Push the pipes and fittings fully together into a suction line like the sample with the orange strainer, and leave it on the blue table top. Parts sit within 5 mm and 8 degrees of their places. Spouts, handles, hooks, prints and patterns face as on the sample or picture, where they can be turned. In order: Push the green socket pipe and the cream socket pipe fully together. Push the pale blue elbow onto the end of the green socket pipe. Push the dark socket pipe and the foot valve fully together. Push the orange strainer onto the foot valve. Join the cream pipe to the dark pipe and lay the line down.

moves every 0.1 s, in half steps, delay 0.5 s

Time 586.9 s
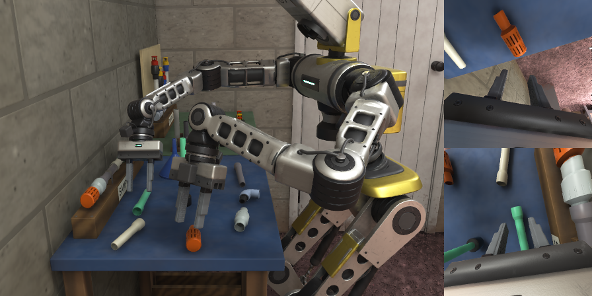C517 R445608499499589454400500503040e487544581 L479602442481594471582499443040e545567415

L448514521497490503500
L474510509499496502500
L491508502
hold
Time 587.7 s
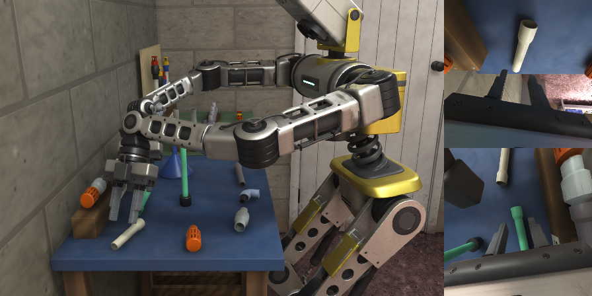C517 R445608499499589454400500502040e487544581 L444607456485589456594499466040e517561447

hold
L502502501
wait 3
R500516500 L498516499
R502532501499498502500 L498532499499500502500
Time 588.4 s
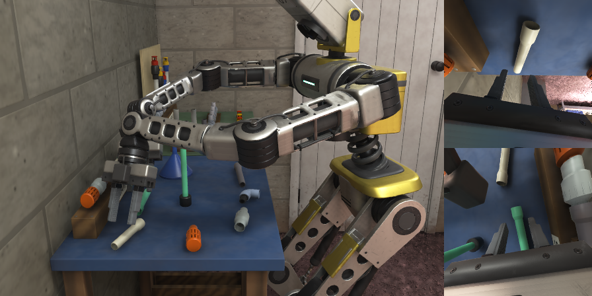C517 R445608499499589454400500502040e487544581 L443608456484589457594500465040e517561447

R502546501 L498546501
R500548500500500500500 L500546500
R500532500 L500532500
R500512500 L500512500
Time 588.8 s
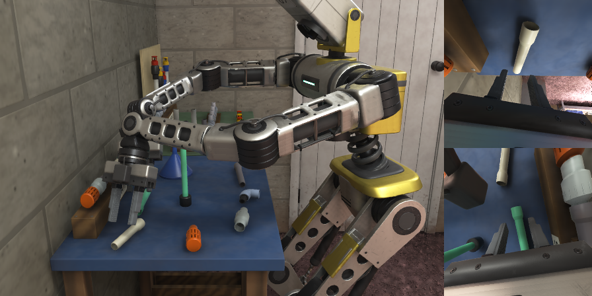C517 R445608499499589454400500502040e487544581 L443608456484589457594500465040e517561447

hold
L499500502
R500500500500500500460 L500500500500498500460
hold
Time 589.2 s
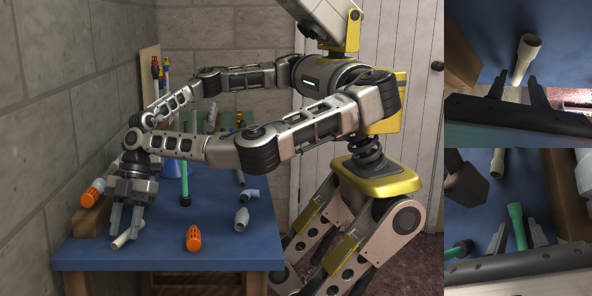C517 R445618499499589454400500502040e488549580 L443618456484589457594500466040e517565449

hold
hold
hold
hold
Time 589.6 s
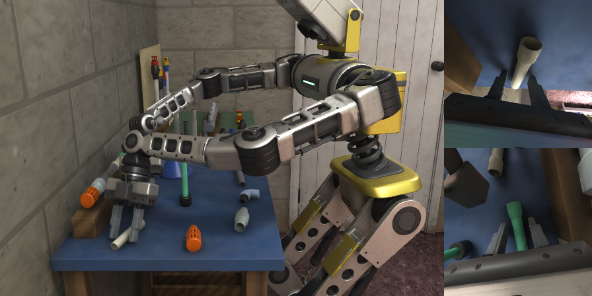C517 R445618499499589454400500502040e488550580 L443618456484589457594500466039e517565449

hold
R500488500 L500488500
R502472501 L500472500
R503448505 L504448501500496500500
R506430516500498500500 L510430503500488500500
R517418544500496500500 L523420508500466500500e486456506
R529416573501494498500 L540418513500444500500e482440512
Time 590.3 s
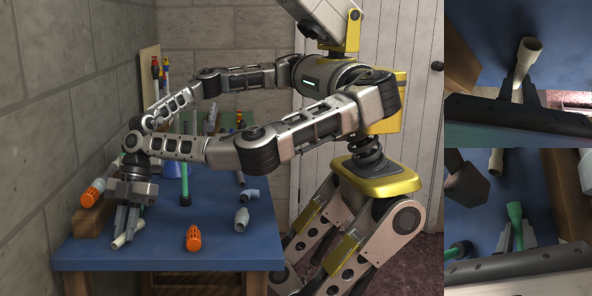C517 R445618500499589454400500502018e488550580 L443618456484589456594500466018e517565449

R538416594501492498500 L553416519498428499500e480430519
R543418604501492496500 L559416521498418499500e486428521
R547424605503492497500 L562424524500412500500
R550436595502490499500 L561436526500412500500e498408514
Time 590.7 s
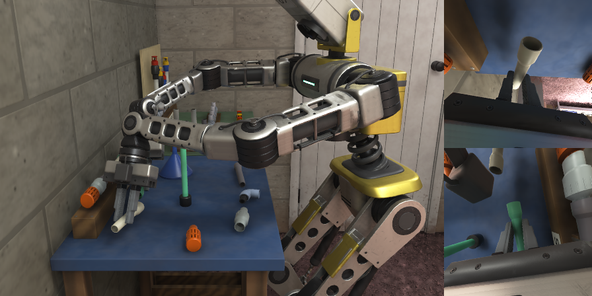C517 R446606502499589454400499501018e487544584 L445606456487589456596501473018e517561448

R559460571501490498500e541480574 L561458526500412500500e502412507
R569480542501490496500 L559478527500412500500e507442498
R582494504503490497500 L558492529501412498500e512460487
R592500476502492499500 L556500530501412498500e518468472
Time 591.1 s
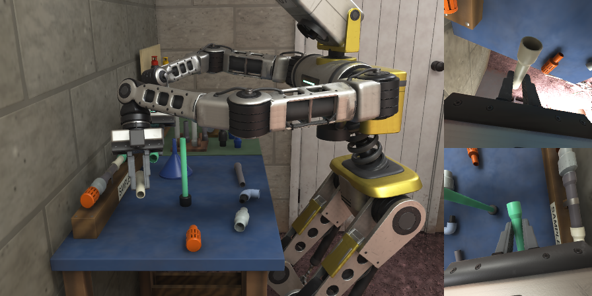C517 R454588523502589454400500496018e491533605 L456588461512588455596501528018e513547451

R600500455501492498500 L556500530500412500500
R601500445501492498500 L555500532498412499500
R597500444501492498500 L551502531501412498500
R586500452501492498500 L549502533501412498500
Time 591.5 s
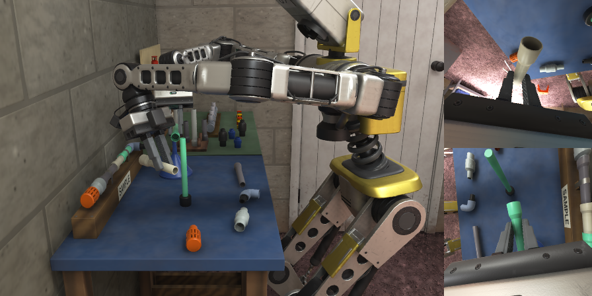C517 R468580535506589455401501489018e500528622 L469580467537588471559502581018e514530452

R562500465501494498500 L549500533500412500500e549488429
R535500481 L547500532500414500500
L545500531501412498500
R502500499 L542500528501412498500
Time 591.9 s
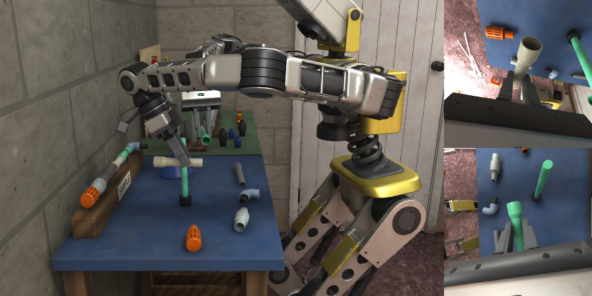C517 R492580524510590457402502483018e499524619 L483580474548588504489502599018e520526439

L542500528501412498500
L540500526501414498500
L539500524501416498500e574480459
R499500498 L537498525501420498500
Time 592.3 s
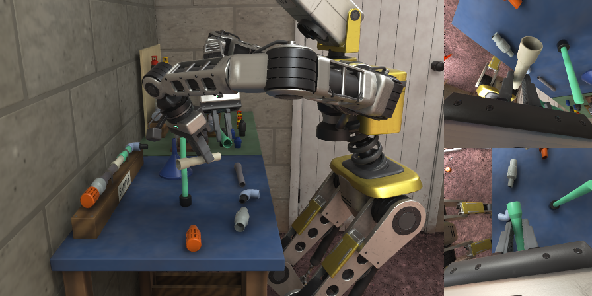C517 R501580519512590458402503480018e497523614 L492580480539588529437502577018e529524427

R501500488 L529498529501436498500
R504500478 L516500532500456500500
R504500478 L504500528500476500500
R503500482 L500500521
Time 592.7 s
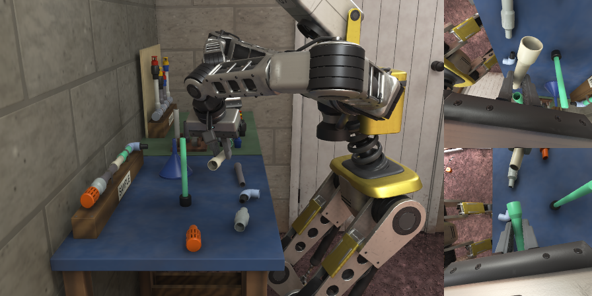C517 R501580519512590457402503480018e497523614 L501580486514587547403503523018e545522414

R503498488 L499502510
hold
R500500500
hold
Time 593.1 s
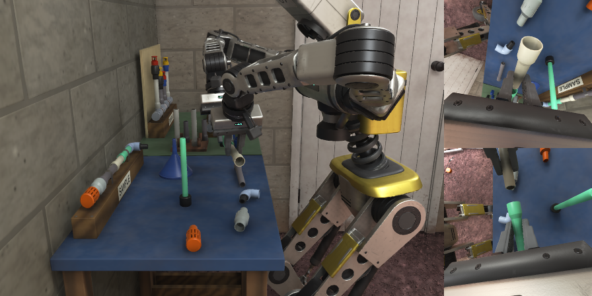C517 R502580516512590458402503480018e496522612 L506580493493587549402503481018e554517411

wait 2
R502500494498498499500
R501500488
R503500482
R504500478e496490478
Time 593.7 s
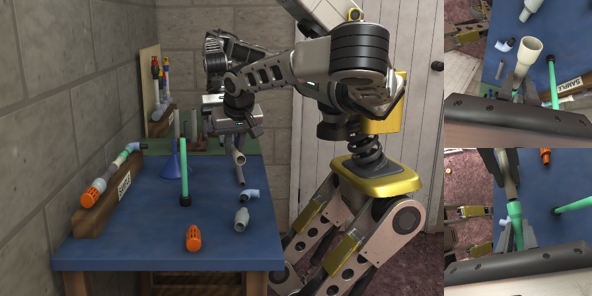C517 R502580514512590457402503480018e495522609 L506580495493587549402503479018e553516412

R505500476
R505498474498500499500 L499498502
R504498478496500501500 L498498506502500501500
R502498484496500501500 L497498510504500501500
R505494483492500500500 L498496516508500502500
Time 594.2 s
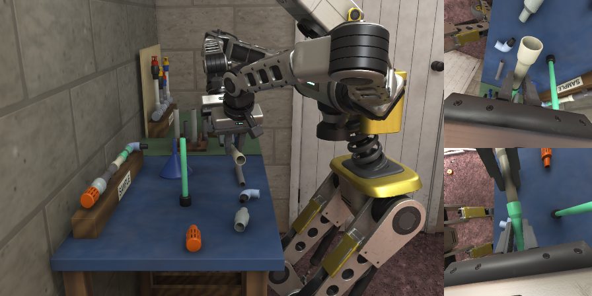C517 R502580512512589457402503479018e495522607 L506580494493587549402503479018e553516412

R507494477490500499500 L496496522510500503500
R508494473488498499500 L495496526
R509494469 L494496529511500505500
hold
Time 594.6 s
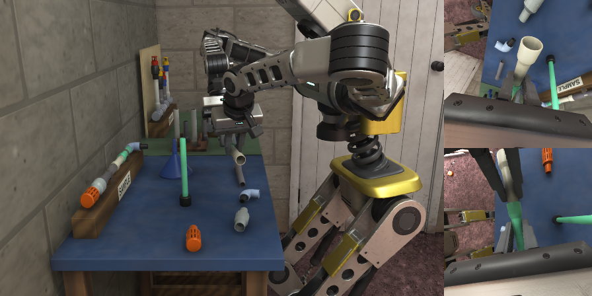C517 R503580507512589457402503479018e494520603 L506580494493587548402503479018e553516412

R509492469486500498500
L494496529
hold
R508494471 L494496527512500503500
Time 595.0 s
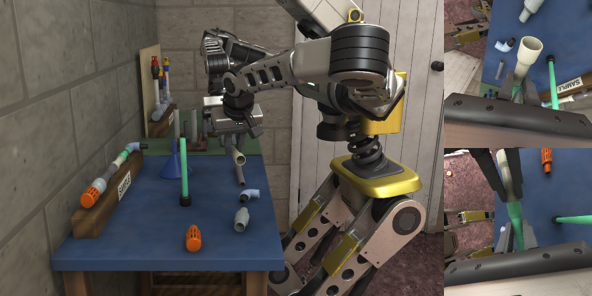C517 R503580507512589456402503479018e494521603 L506580494493587549402504479018e553516412

R506496479490498499500 L496496520508500502500
R503496488494498500500 L497498512506500502500
R501500496498500499500 L499500504504500501500
R499502502500500500500 L501502498500500500500
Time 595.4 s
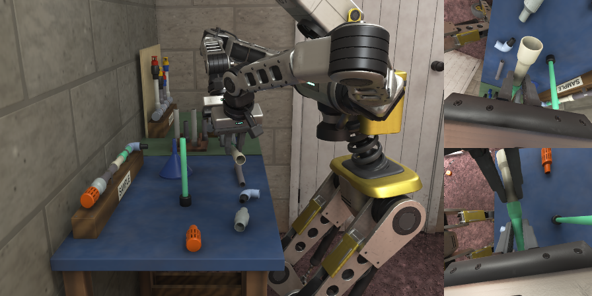C517 R503580507511589457402503479018e494520602 L506580495493587549402503479018e553516412

R501502504 L501502496
R500502506502500501500
hold
hold
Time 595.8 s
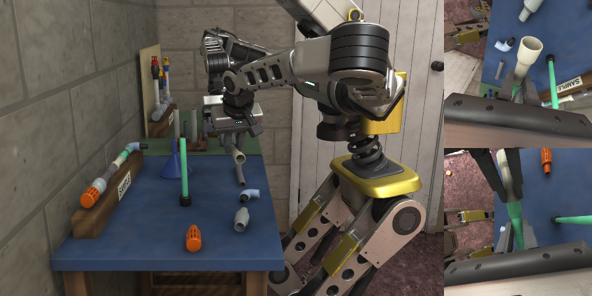C517 R503580507511589457402502479018e494520602 L506579495493587548402503479018e553516412

R499500504502500501526
hold
R499500504
hold
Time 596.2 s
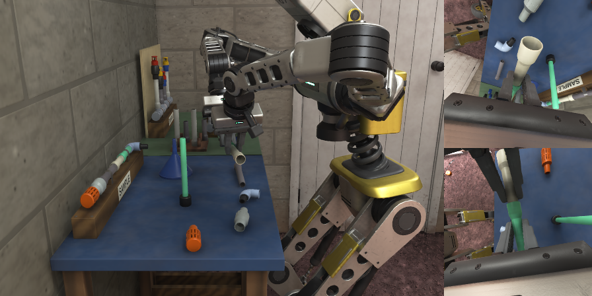C517 R503580507511590457402502479018e494520602 L506580495492587549402503479018e553516412

hold
hold
R498488506
R497474512
